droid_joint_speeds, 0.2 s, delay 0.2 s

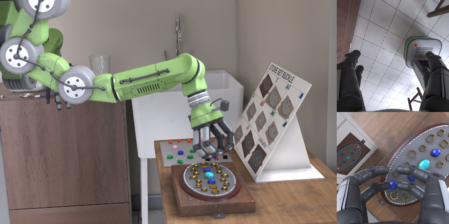R joints 30 -28 75 56 134 100 -82, 438 -483 74, 14 -39 -91, -94 -34 0, 12, tips 18 -14 130, 18 14 131, -18 15 131, -18 -15 131. L joints 49 -38 67 85 62 -150 103, 277 426 87, 0 0 -100, 0 -100 0, 126, tips 18 74 147, 18 -74 147, -18 -74 147, -18 74 147. Torso joints 766. Base. Camera -367 -1688 541, 46 86 -23, 87 -48 -4

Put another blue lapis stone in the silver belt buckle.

[0.31, 0.29, -0.16, -0.19, 0.19, -0.17, -0.22, 0.91, 0.000, 0.000, 0.000, 0.000, 0.000, 0.000, 0.000, -0.005, -0.005, 0.000, 0.005, 0.000, 0.00, 0.00, 0.00, 0.00, 0.00, 0.00, 0.00, 0.00, 0.000, 0.000, 0.000, 0.000, 0.000, 0.000, 0.000, 0.000, 0.000, 0.000, 0.000, 0.000, 0.000, 0.000, 0.000, 0.00]
